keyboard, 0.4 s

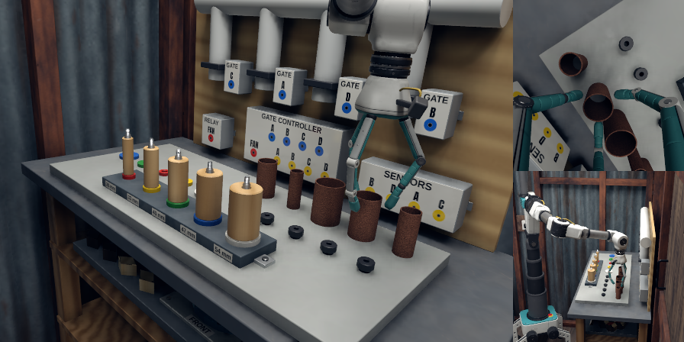R 204 252 633, 0 100 0, -97 0 23, 58, tips 0 -35 199, 31 18 199, -31 18 199. Base. Camera 1196, 2 32 95, 100 -7 0

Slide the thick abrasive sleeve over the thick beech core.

> x14 thumb 0 5 0 index -5 -2 0 middle 4 -2 0
